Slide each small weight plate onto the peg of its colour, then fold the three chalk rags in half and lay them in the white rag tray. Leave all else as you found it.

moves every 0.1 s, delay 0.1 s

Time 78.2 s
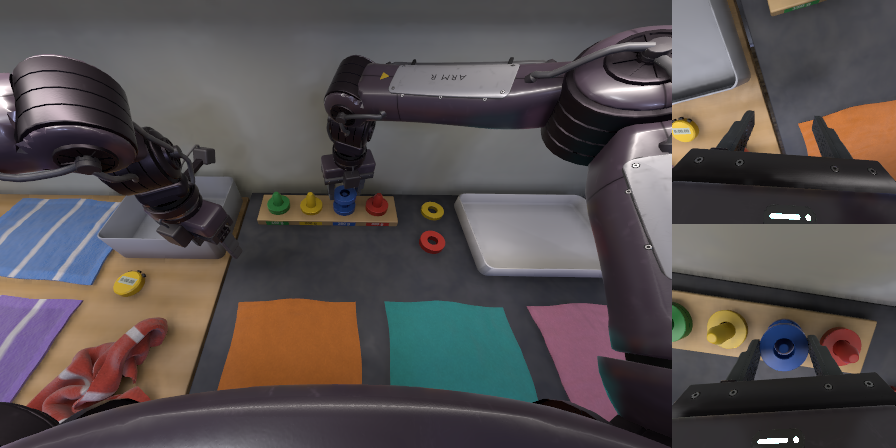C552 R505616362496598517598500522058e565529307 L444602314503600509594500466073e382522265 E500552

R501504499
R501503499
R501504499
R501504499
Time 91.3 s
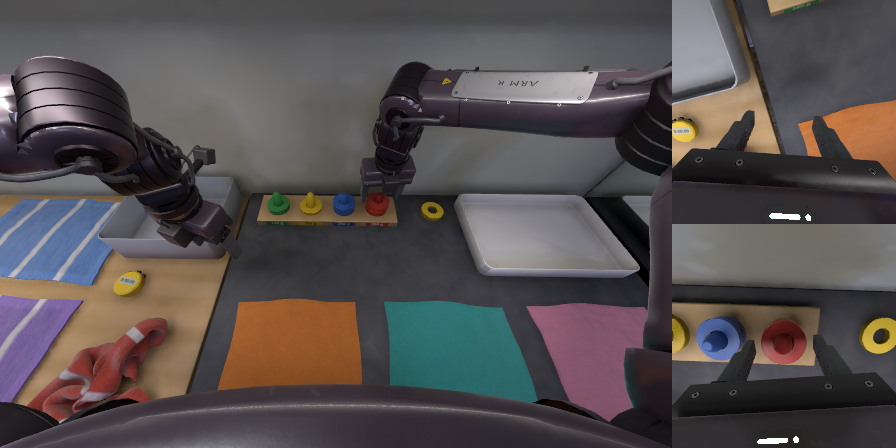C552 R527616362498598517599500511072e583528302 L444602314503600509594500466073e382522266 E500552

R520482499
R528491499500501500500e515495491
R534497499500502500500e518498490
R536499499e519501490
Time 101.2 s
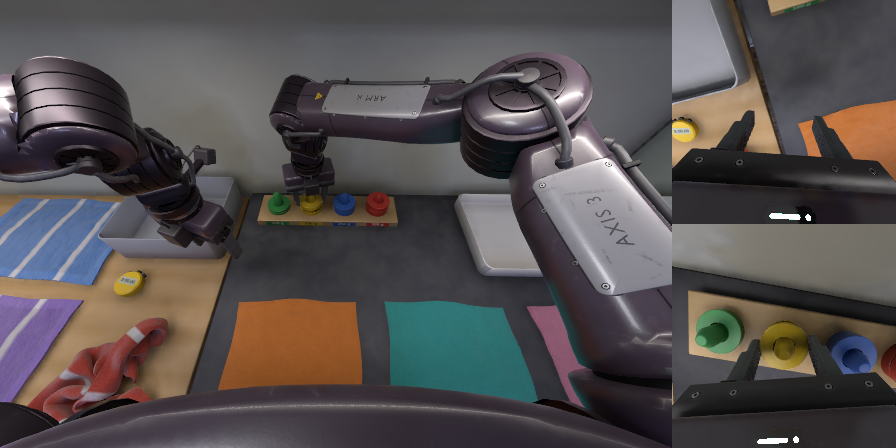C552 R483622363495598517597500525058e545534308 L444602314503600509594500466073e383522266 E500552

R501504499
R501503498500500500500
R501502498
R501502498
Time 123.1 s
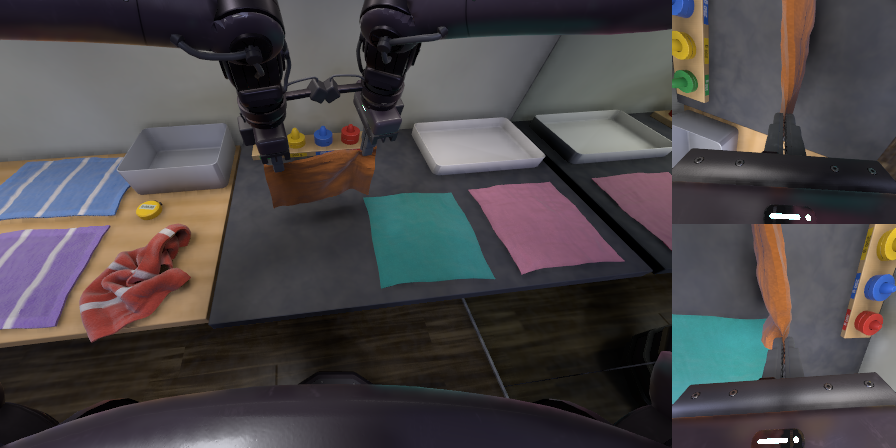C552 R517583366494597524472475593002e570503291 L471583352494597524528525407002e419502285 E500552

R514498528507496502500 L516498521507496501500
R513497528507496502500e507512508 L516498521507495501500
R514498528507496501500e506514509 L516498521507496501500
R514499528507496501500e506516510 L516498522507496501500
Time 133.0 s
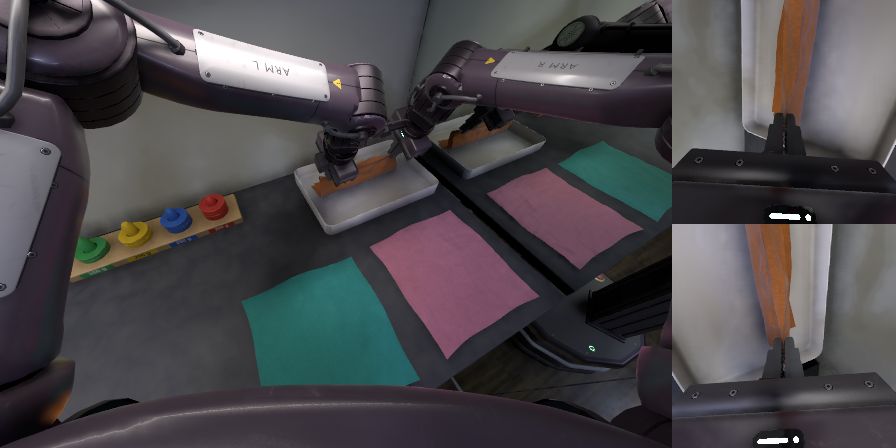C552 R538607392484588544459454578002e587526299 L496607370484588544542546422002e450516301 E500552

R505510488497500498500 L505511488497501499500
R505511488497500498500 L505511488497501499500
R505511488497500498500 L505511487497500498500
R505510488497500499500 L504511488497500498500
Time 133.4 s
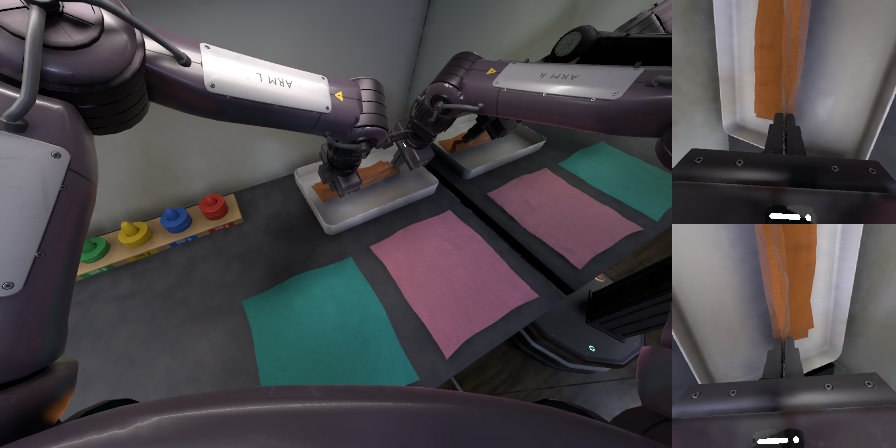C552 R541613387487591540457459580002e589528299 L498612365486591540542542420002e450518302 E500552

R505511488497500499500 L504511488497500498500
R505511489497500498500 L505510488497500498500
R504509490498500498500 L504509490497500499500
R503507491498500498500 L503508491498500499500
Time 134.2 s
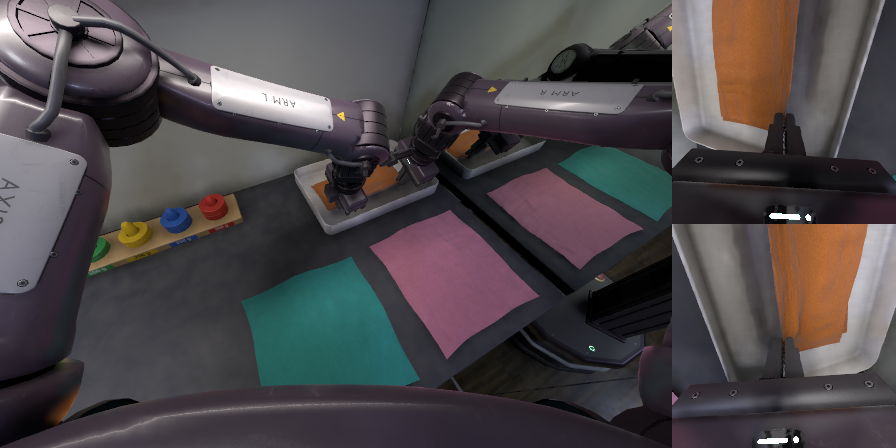C552 R545620380490594534455465583002e592530298 L502620358490594534544534417002e450522304 E500552

hold
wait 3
L498499499
L497499498
hold
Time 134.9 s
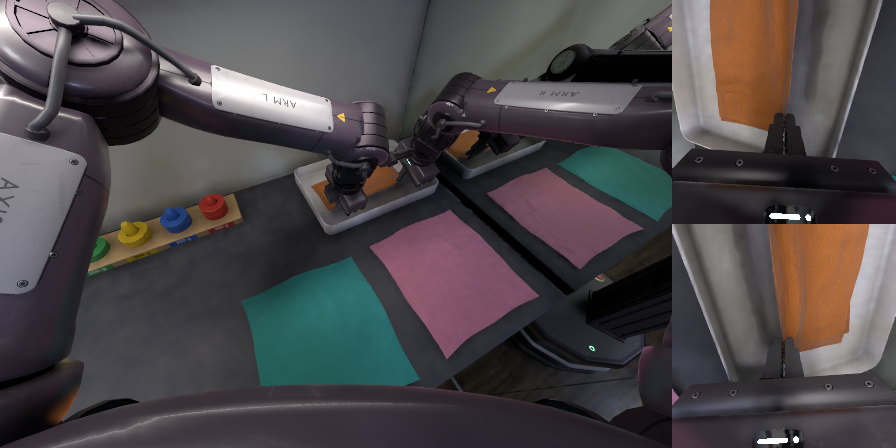C552 R545621380490594533456466583002e592530298 L502621357490594533544534417002e450522304 E500552

hold
hold
R500499499500500499511 L498499499500500500511
R500498499500500499524 L498498499500500500524
R500497499
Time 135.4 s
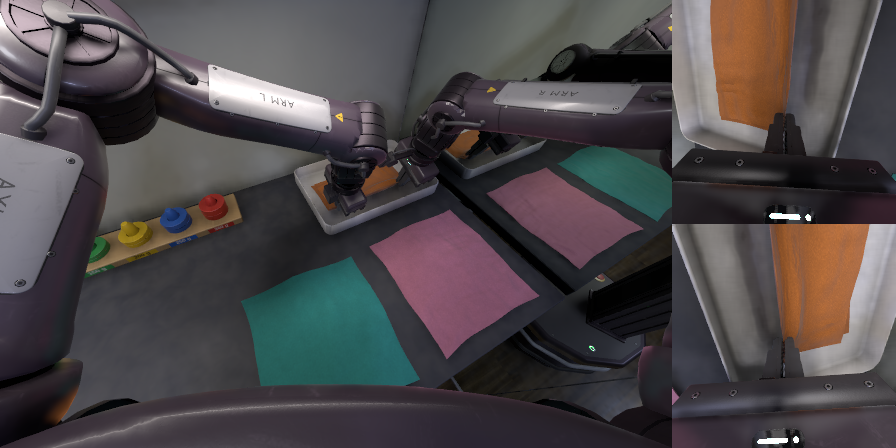C552 R545621380490594533456466583002e591530298 L502620357490594534544534417002e449521303 E500552

R499497499 L499497499
R499497499
L499498499
R499498499
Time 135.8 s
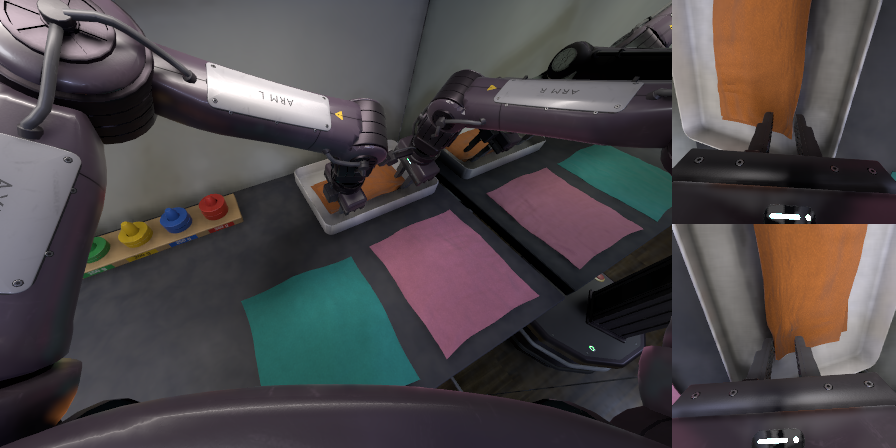C552 R545620380490594533456466583026e591530298 L502620357490594533544534417026e449521303 E500552

hold
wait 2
R500494498 L500494498
R500488496 L501488497499500500500
R500481495 L501481495
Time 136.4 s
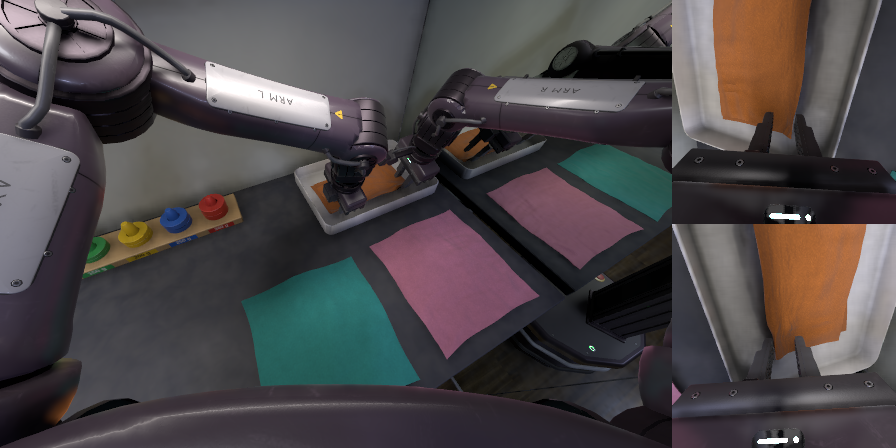C552 R545619380491594533456466583026e592530298 L502619357490594533544534417026e449521303 E500552

R500477494499500500500e497488497 L502477494499500499500
R500476492498499499500 L502476494498500499500
R500477491498500499505 L500478493498500499505
R498483487496502499500 L497483490496502499500
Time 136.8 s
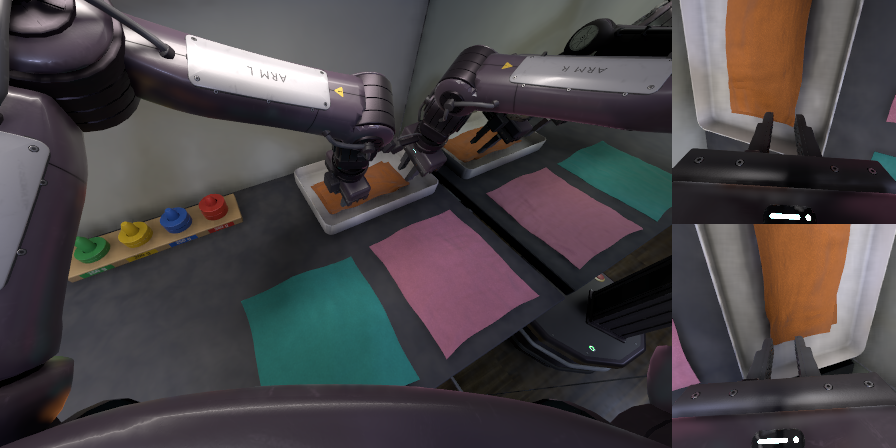C552 R545610378491594532455468583026e592524295 L503610355491595531545532416026e448516301 E500552

R496489483494503499508 L493489487494504499508
R493494479492504498500 L491494486492504499500
R492496477491505498512 L489497484491504498506
R493498476492505498500 L488498483492505498500e486498498
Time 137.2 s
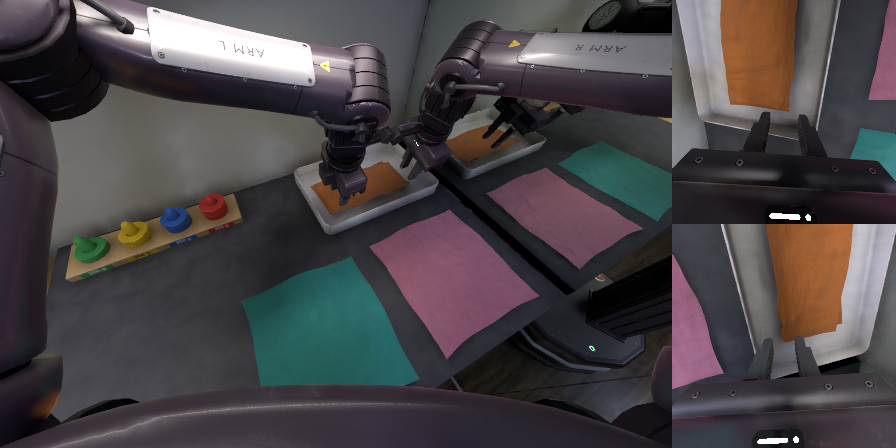C552 R544605371494597524458476588033e591521294 L501604350494597523541524412034e443514300 E500552

R493499476492505499503 L488498484492505499504e488497497
R493498475491505499500 L488498483491505499500
R493498476491504498503 L488499484491505498500
R493498479493504498500 L490499486493504498500
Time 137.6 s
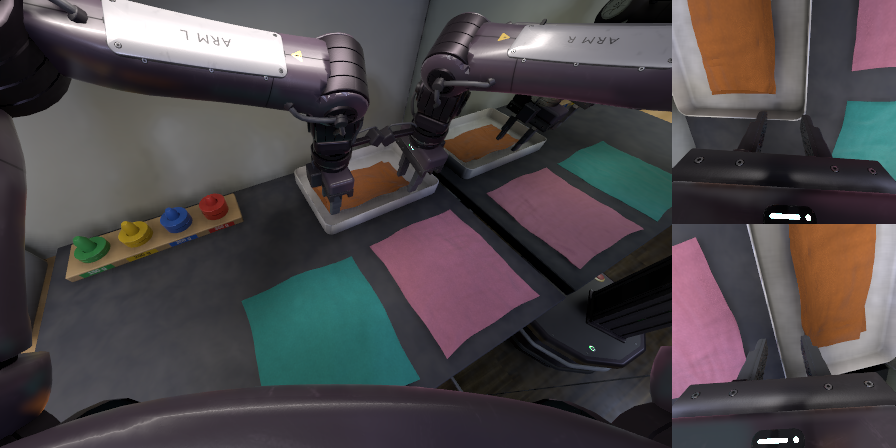C552 R541604361497599511465488593041e589520295 L496604343497599511535511407042e436512298 E500552

R494498483494504499500e492496502 L491499488494503499503
R496499487495502500500e492495501 L494498490495502500500
R498499490497501500500e493496501 L496498493497501500500
R499499494498501499500 L497499496
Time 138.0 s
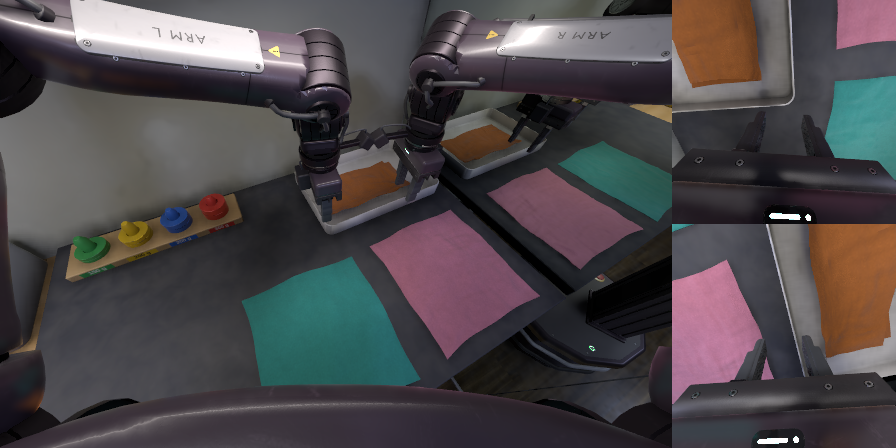C552 R539603353499600502470498595044e587518295 L492603338500600501530501405045e432512298 E500552

hold
R499500499500500500500
R500500499
R500499499
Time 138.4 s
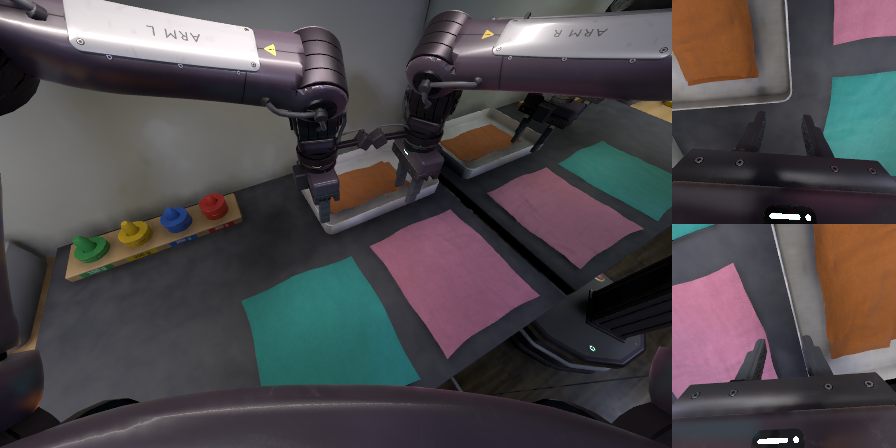C552 R539603352500600500471500596044e586517295 L492603338500600500530500404045e431512298 E500552

hold
B497500501
B488501504
L500499498 B476503507
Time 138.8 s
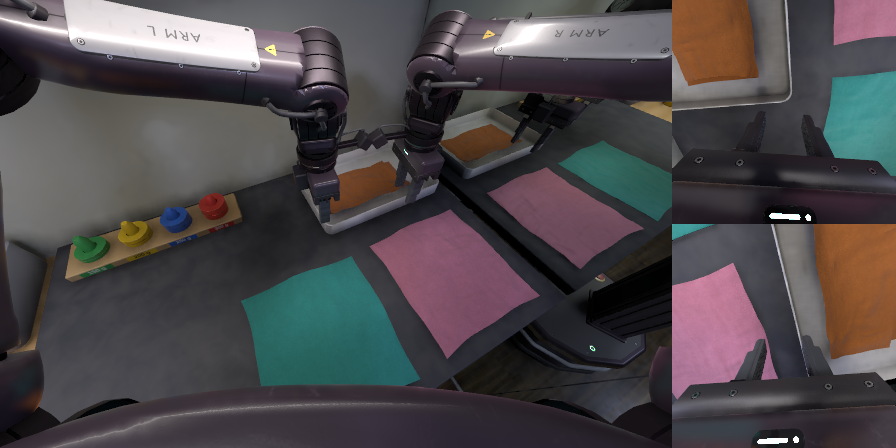C552 R539603352500600500471500596044e586517295 L492603338500600500530500405045e431512297 E500552

B464504511
B453505514
B445506517
B440506518
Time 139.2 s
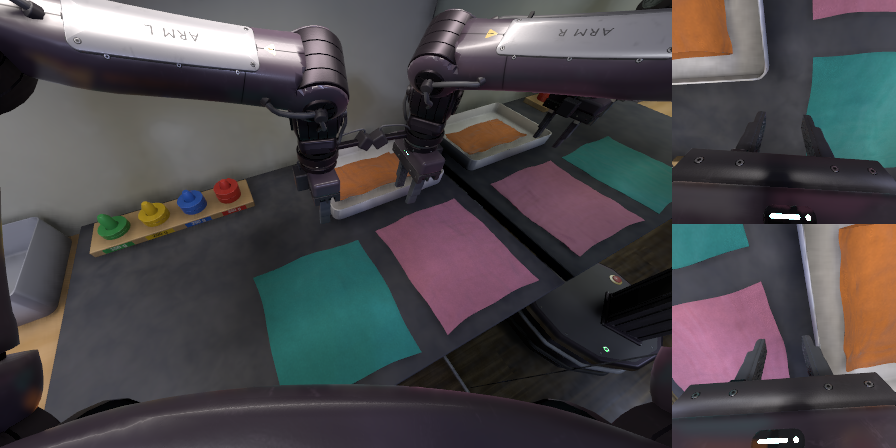C552 R539603351500600500471500596044e586517294 L492603337499600500530500405045e431512296 E500552

B438506519
B439506519
B442506519
B447506517
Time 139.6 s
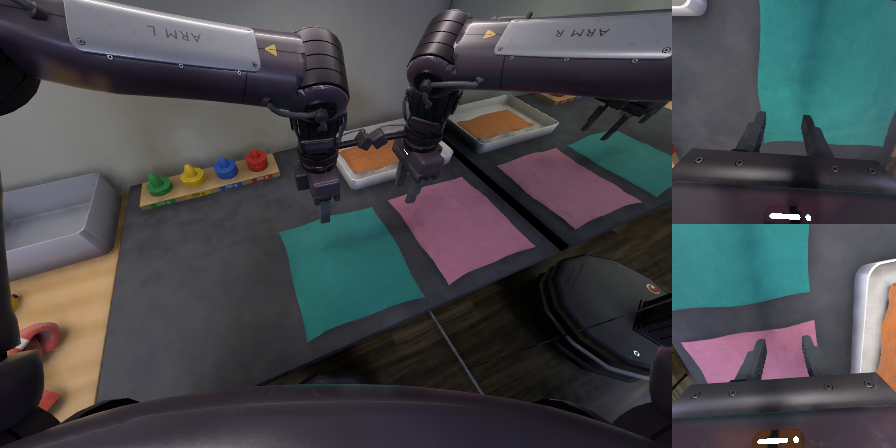C552 R539603352500600500471500596044e586517295 L492603338500600500530500404045e431512298 E500552

B454505514
B464504511
B475503508
B488501504
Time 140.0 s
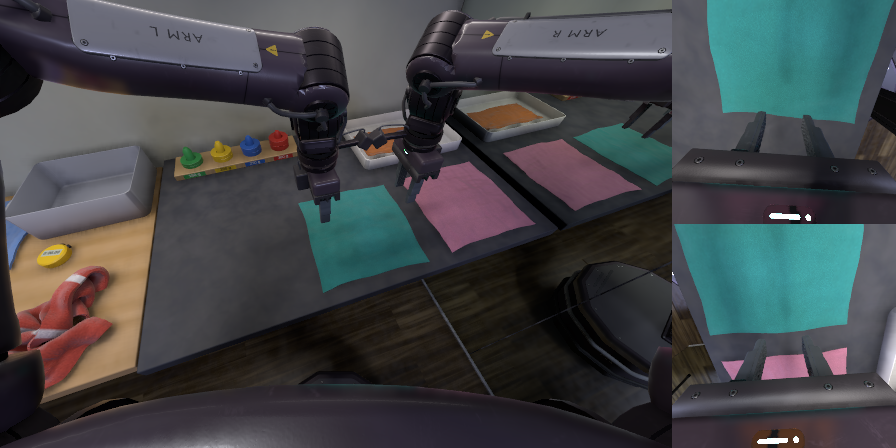C552 R539603353500600501471499596044e586517297 L492603338500600500530500404045e432513299 E500552

hold
hold
hold
hold
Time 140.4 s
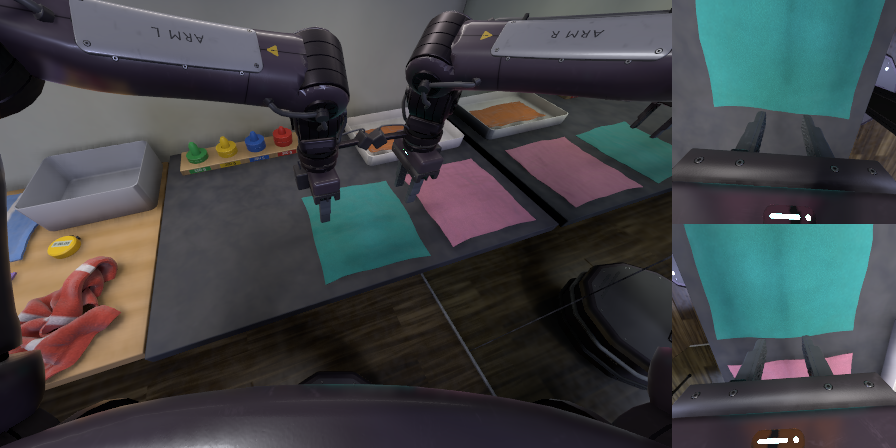C552 R539604353500600500471500596044e585517295 L492604338500600500530500405045e432513298 E500552

hold
hold
hold
hold
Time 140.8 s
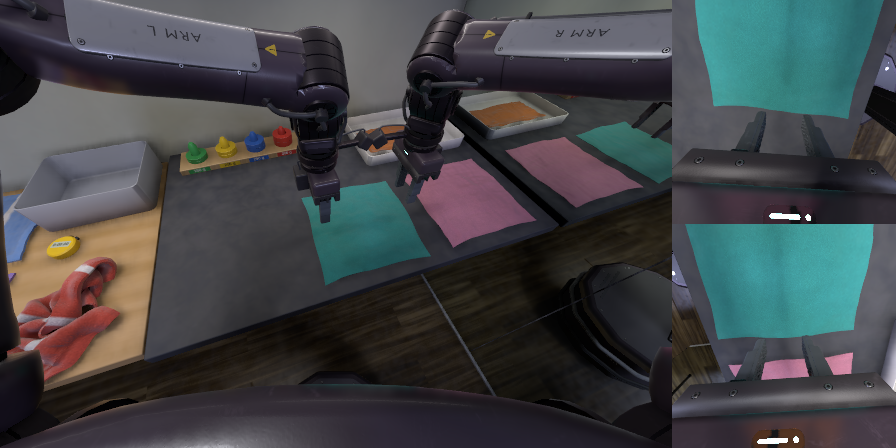C552 R539603352500600500471500596044e586517295 L492603338500600500530500405045e431512298 E500552

hold
hold
R500503498 L499503498
R500508499 L500508499
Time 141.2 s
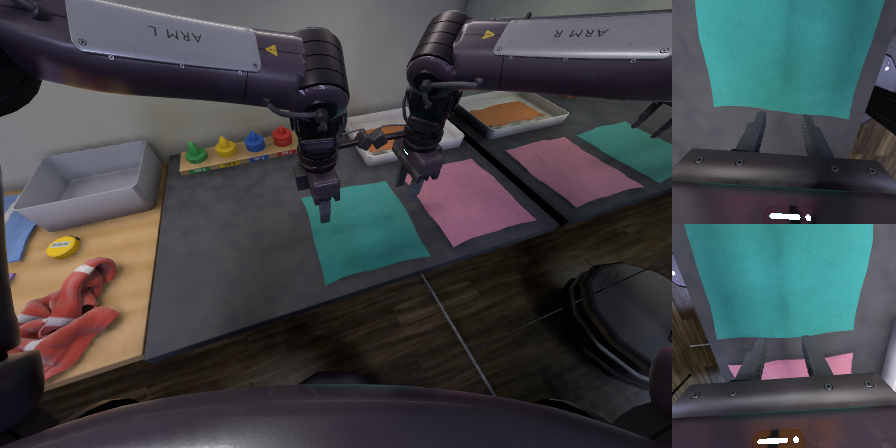C552 R539603352500600500471500596044e586517295 L492603338500600500530500405045e431512298 E500552

R500513499 L500513500
R500517500 L500517501
R500519500 L499519500500501500500
R499519499500501500500 L499520499
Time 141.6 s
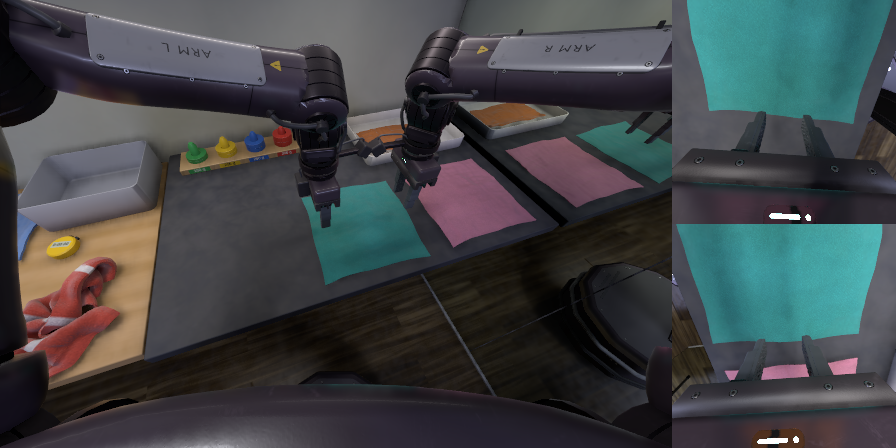C552 R539609352500600500471500596044e586520297 L492609338499600500530500405045e432515300 E500552

R499519499 L500520500
R500519499 L500519500
R500517499 L500517500
R500514499 L499514499500501499500
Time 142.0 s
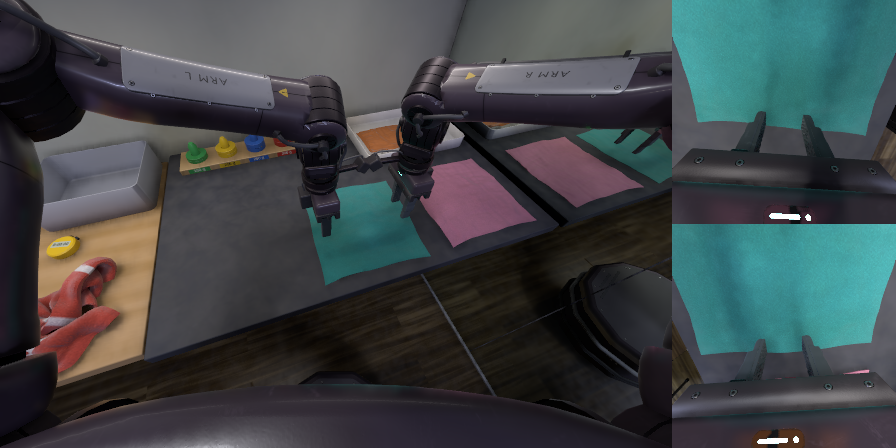C552 R539618352500600500471500596044e586524299 L492618338499600500529500404045e433520302 E500552

R500510499 L499510499
R499506499 L500507499e504503502
R499503499 L500503499
hold
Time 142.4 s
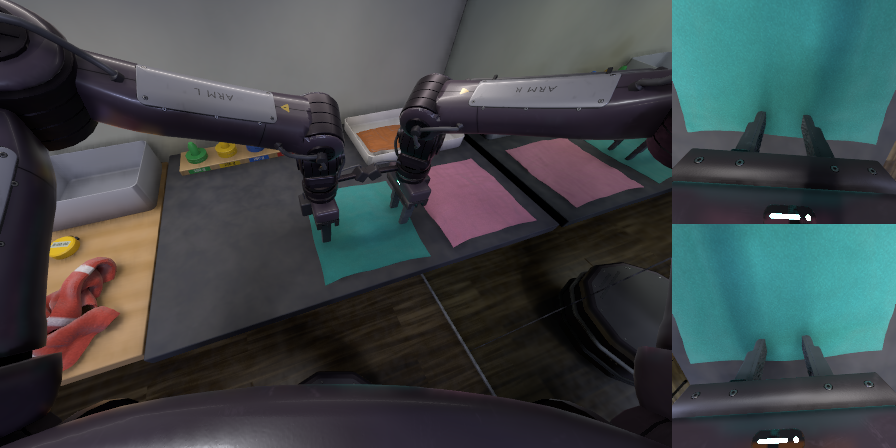C552 R539623352500600500471500596044e586527300 L492623338500600500528500404045e433523303 E500552

hold
hold
L499500499
R500500498 L499502499
R500501498 L499503499
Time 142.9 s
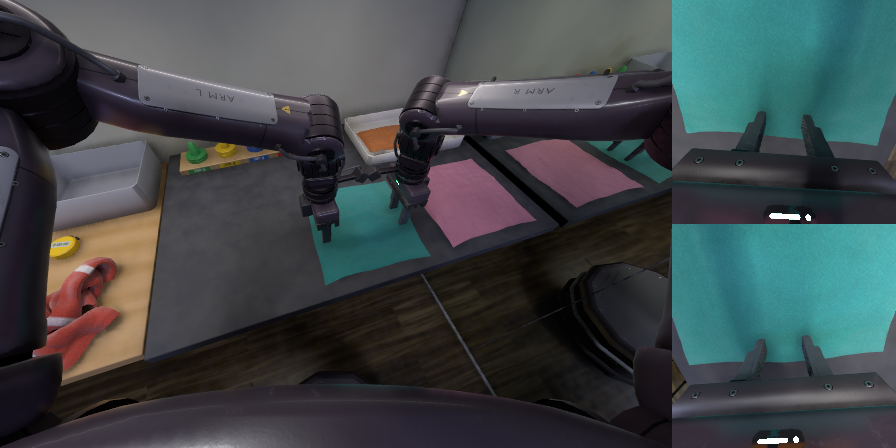C552 R539624352500600500471500596044e586527300 L492624339500600500528500404045e433523303 E500552

R500501499 L500502499
R499501499 L500502499
R499501499 L500503499
hold
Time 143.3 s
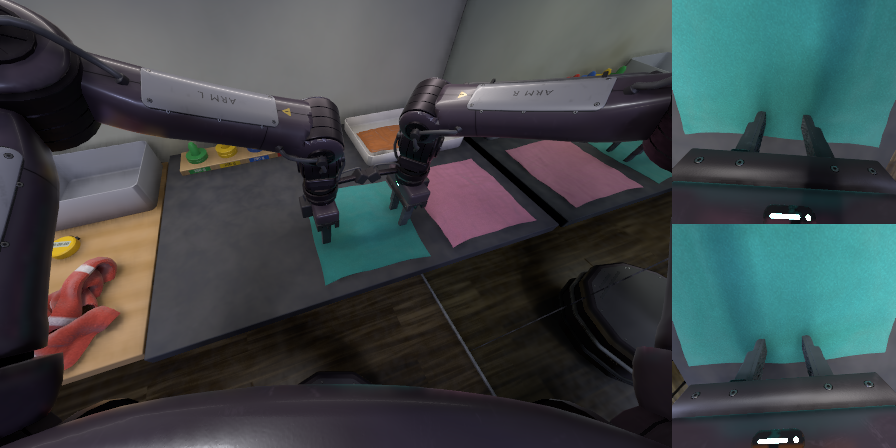C552 R539624352500600500471500596044e586528300 L492624339500600500528500404045e433523304 E500552

R500502500 L500502499500500500500
R500502499500500500495 L500502499500500500495
hold
hold
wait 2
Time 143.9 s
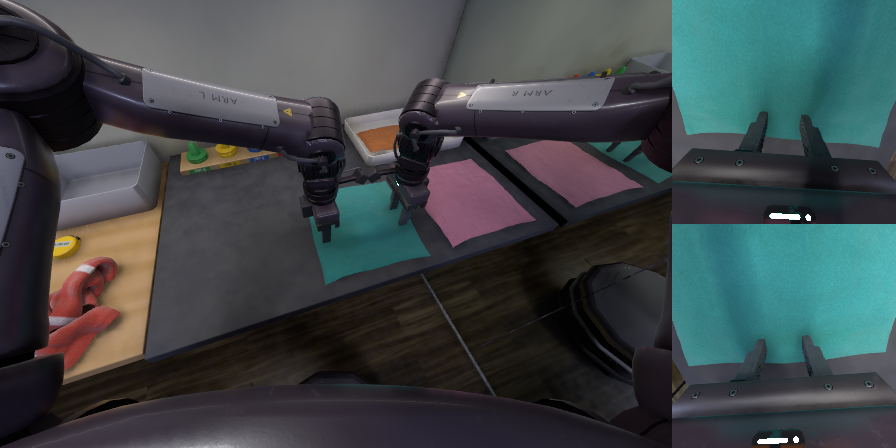C552 R539624353500600500471500596044e586528301 L492624339500600500528500404040e433523304 E500552

hold
R499502500500500500495 L500503499500500500494
hold
L500502499
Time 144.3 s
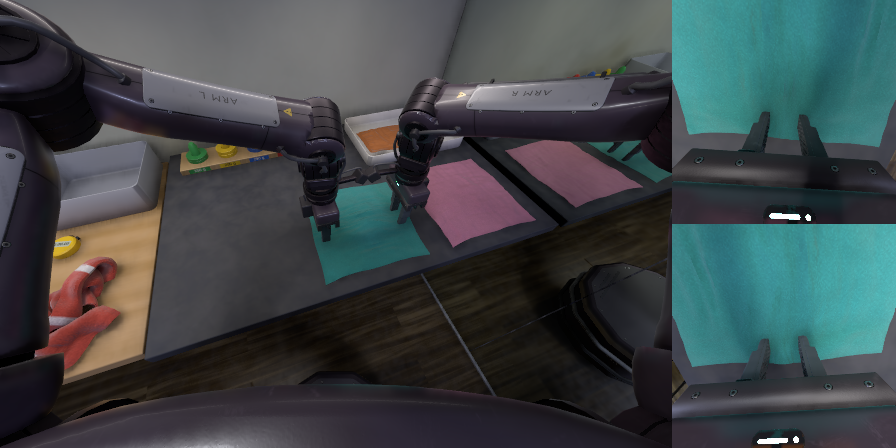C552 R539624353500600500472500596035e586528301 L492624339500600500528500404035e433523304 E500552

hold
R500502499500500500494 L500502499500500499495
hold
L499502499500500500500
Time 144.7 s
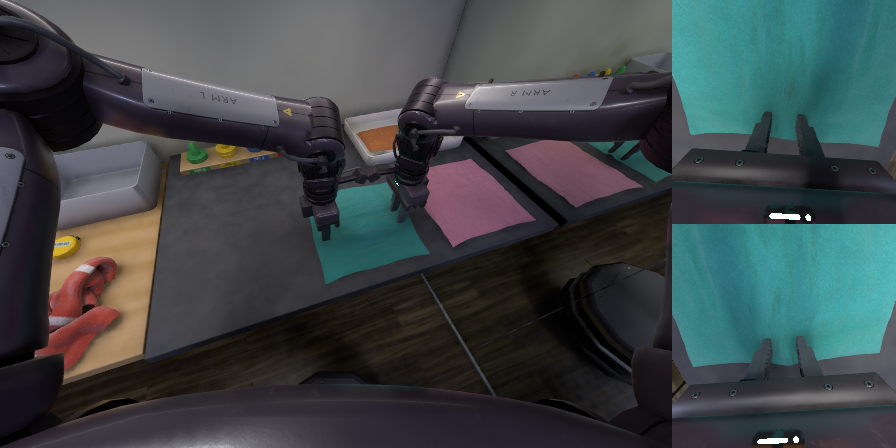C552 R539624353500600500472500596030e586528301 L492624339500600500528500404030e433523304 E500552

R500501499
R500502499500500500495 L499503499500500500494
hold
L499502499
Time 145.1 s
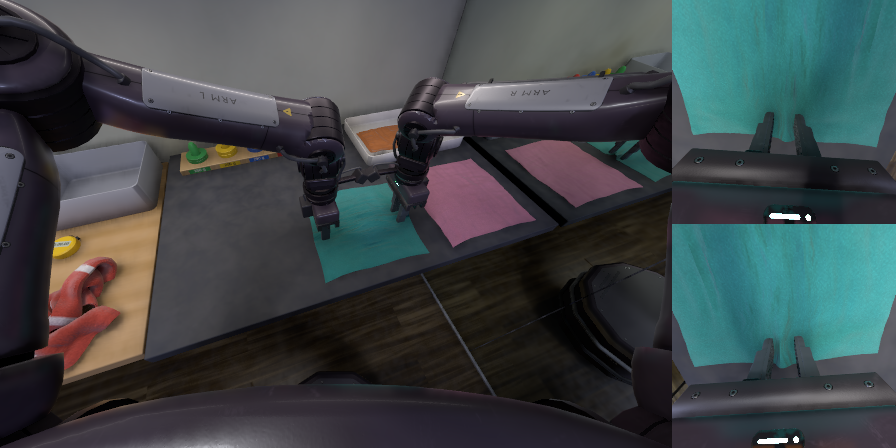C552 R539624353500600500472500596025e585528301 L492624339500600500528500404025e433523304 E500552

hold
R500502499500500500494 L500503499500500500495
hold
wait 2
R500502499500500500495 L499503499500500500494
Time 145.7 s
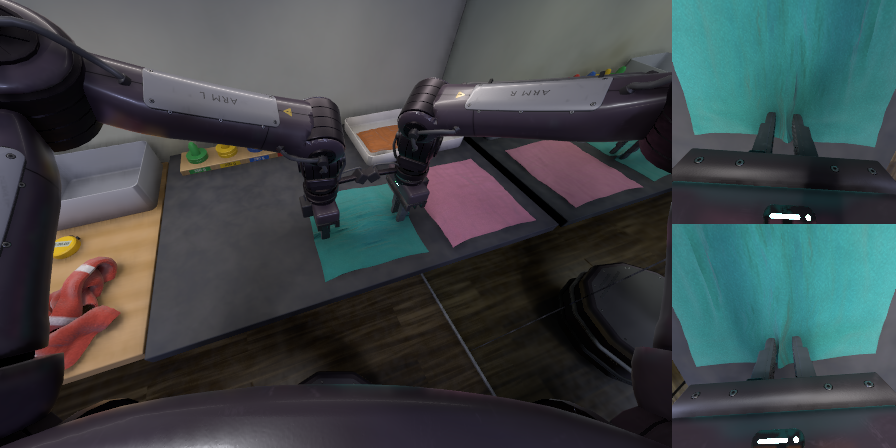C552 R539624353500600500472500596020e586528301 L492624339500600500528500404020e433523304 E500552

hold
hold
hold
R500502499500500500494 L499502498500500500495
hold
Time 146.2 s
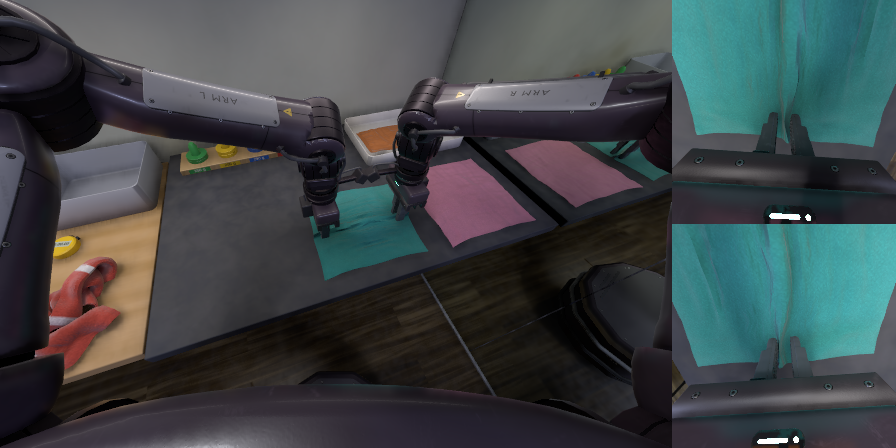C552 R539624353500600500472500596016e585528301 L492624339500600500528500404015e433523304 E500552

L499503499
hold
R500502499500500500497 L499503499500500500497
hold
R500502500500500500504
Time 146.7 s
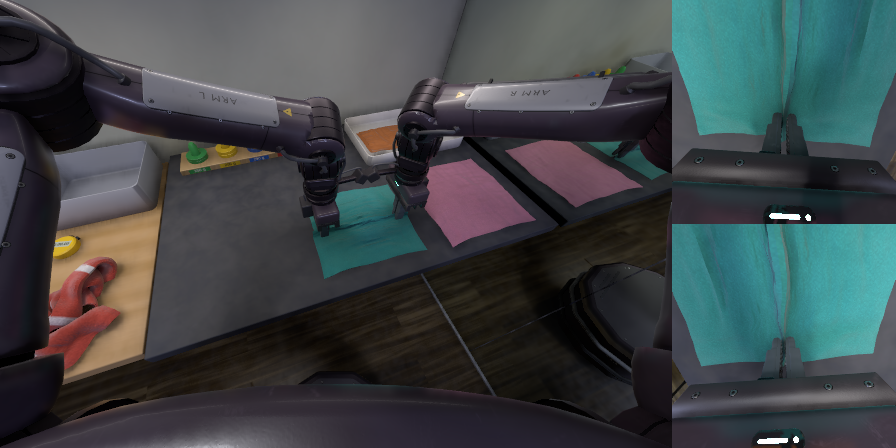C552 R539624353500600500472500596004e585528301 L492624339500600501528501404006e433523304 E500552

hold
R500502500500500500495 L499503499500500500495
hold
hold
hold
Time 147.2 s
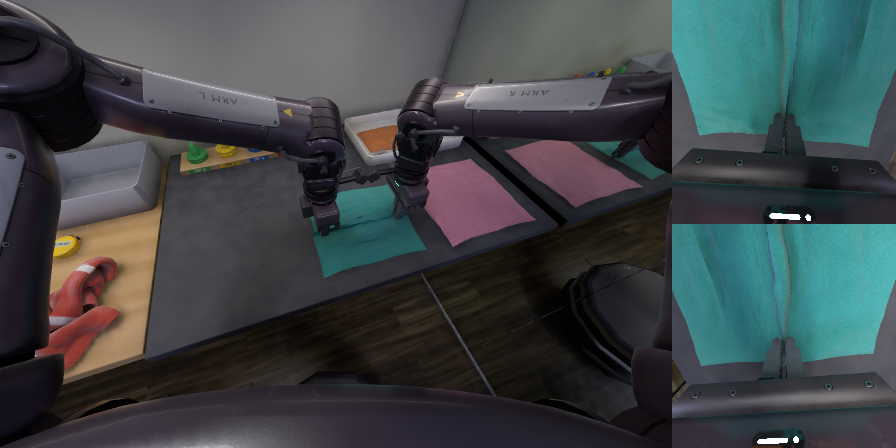C552 R539624353500600500472500596005e585528301 L492624339500600501528501404002e433523304 E500552

hold
hold
L499502500
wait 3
R500497499 L499497500
R500491499 L499491500
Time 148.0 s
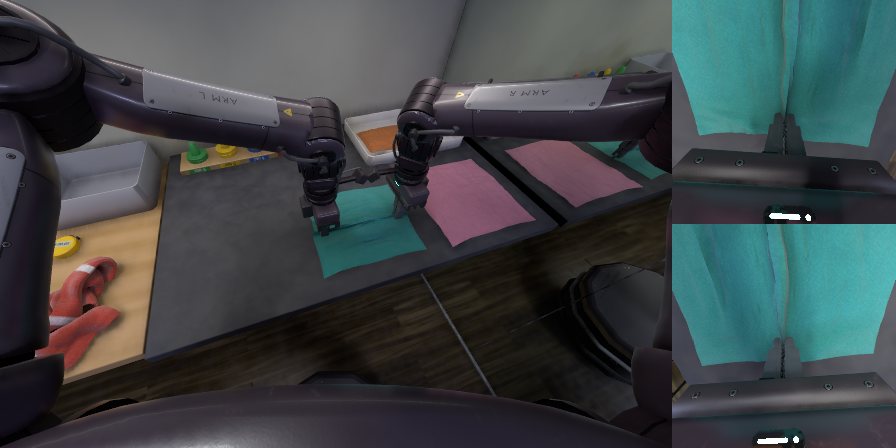C552 R539624353500600500472500596002e585528301 L492624339500600500528500404002e433523304 E500552

R499482499 L499482499
R499475498 L499475497
R500472498 L500472497
R500472499 L500472499
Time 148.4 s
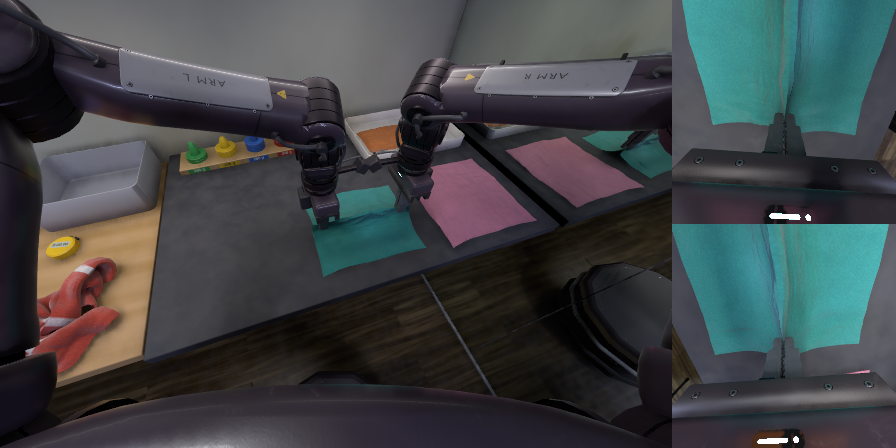C552 R539616352500600500471500596002e586525299 L492616338500600501528501404002e432520302 E500552

R500472500 L500472500
R499472499e495486495 L499473499499500500500e502486492
R499472499500500500500e493482493 L499473499
R500472498e491481493 L499472499
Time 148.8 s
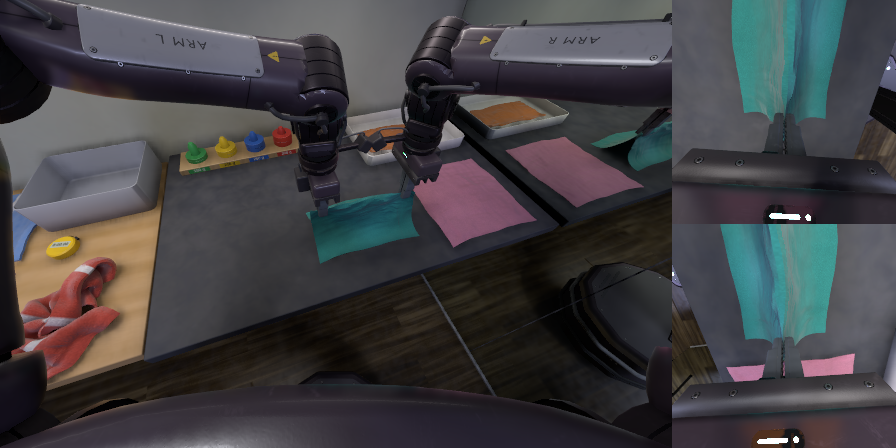C552 R539604352500600500472500596002e586519296 L492604339500600500528500404002e431514298 E500552

R500472499e491484494 L499472499
R499473500e493491497 L500473500e506485490
R499476503 L500476502e509484489
R499480507501500500500 L499480506501500500500e509488492
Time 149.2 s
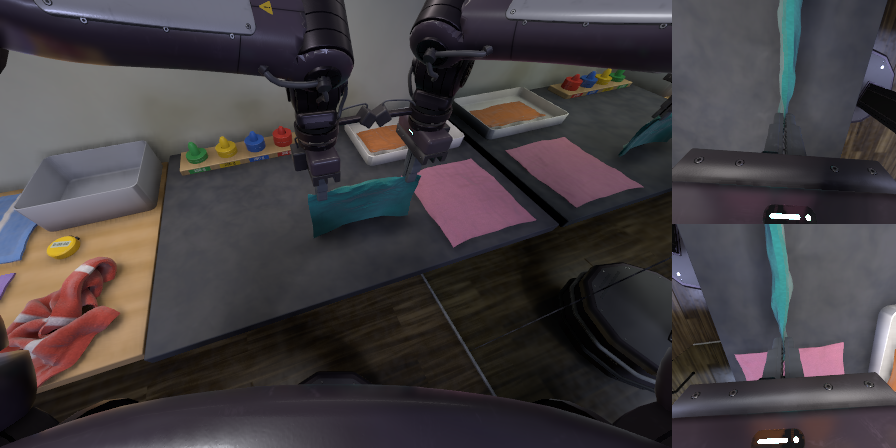C552 R539592353500600500472500596002e584512293 L492592339500600500528500404002e433507294 E500552

R498485514504499501500 L498485511504499501500
R497490520507498502500 L498490516507497502500
R496494524509497502500 L498494520509497502500
R496497527509497502500 L498497522509497502500
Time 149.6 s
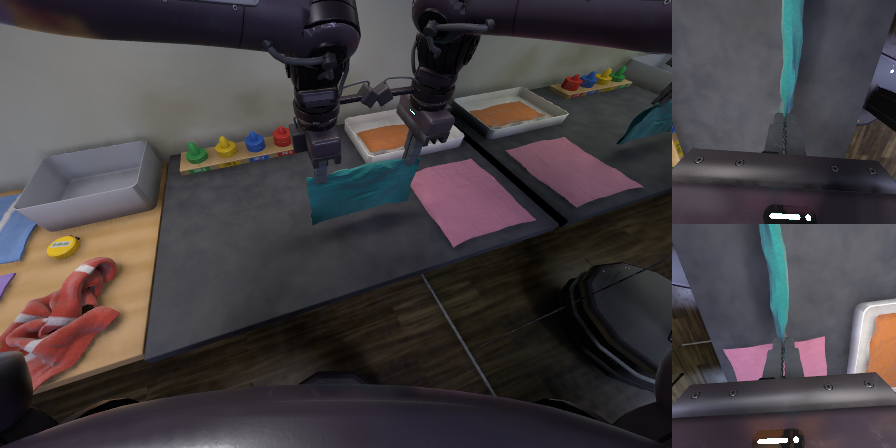C552 R538586360498600507470492595002e581510292 L492586345498600507531507405002e436503291 E500552

R496497528509497502500 L498498523509497503500
R496498528509497502500 L498498523509497503500
R495497528509497503500 L498497523509497502500
R495497528509497503500 L497497523509497502500
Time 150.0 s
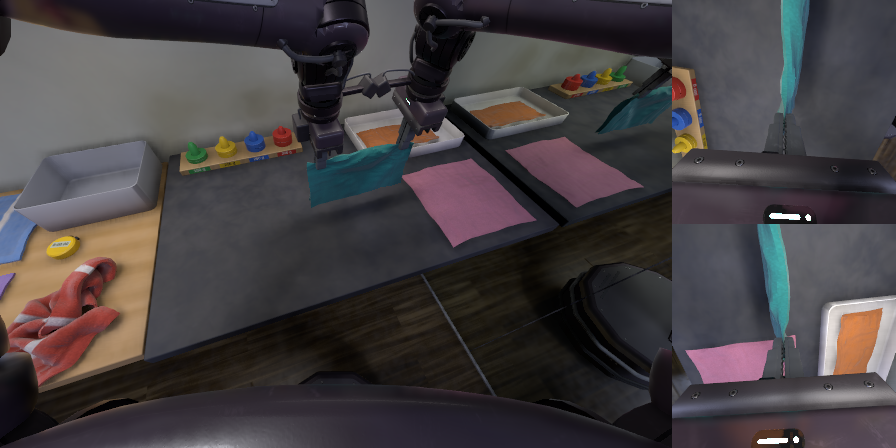C552 R537585373494598520466479592002e580512294 L491585356493598520534521408002e439503292 E500552

R495497528509497502500 L497497523509497502500
R495497528509497502500 L498497522509497502500
R496496528509497503500 L497497522509497502500
R496497528509497503500 L497497523509497502500
